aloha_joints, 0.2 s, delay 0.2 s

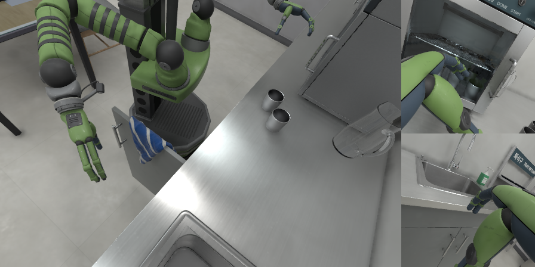R joints -1 -69 -58 121 -61 28 -1, 60 -753 962, 34 -24 -91, 57 -72 40, 118, tips 15 -26 141, 23 110 144, 6 110 144. L joints -29 -3 -16 138 -39 -25 70, 524 48 1090, 27 -84 -46, -95 -16 -26, 118, tips 15 27 141, 23 -110 144, 6 -110 144. Torso joints 344. Camera 329 -935 1540, -4 56 -83, 94 31 16
[-0.510, -0.052, -0.281, 2.405, -0.676, -0.444, 1.229, 1.00, 0.015, 0.027, 0.141, 0.023, -0.110, 0.144, 0.006, -0.110, 0.144, -0.012, -1.209, -1.008, 2.113, -1.068, 0.493, -0.017, 1.00, 0.015, -0.026, 0.141, 0.023, 0.110, 0.144, 0.006, 0.110, 0.144, 0.344]

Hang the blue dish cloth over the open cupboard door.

[-0.509, -0.051, -0.281, 2.406, -0.675, -0.445, 1.227, 1.00, 0.015, 0.027, 0.141, 0.023, -0.110, 0.144, 0.006, -0.110, 0.144, -0.014, -1.207, -0.989, 2.100, -1.056, 0.511, -0.019, 1.00, 0.015, -0.028, 0.141, 0.023, 0.110, 0.144, 0.006, 0.110, 0.144, 0.345]
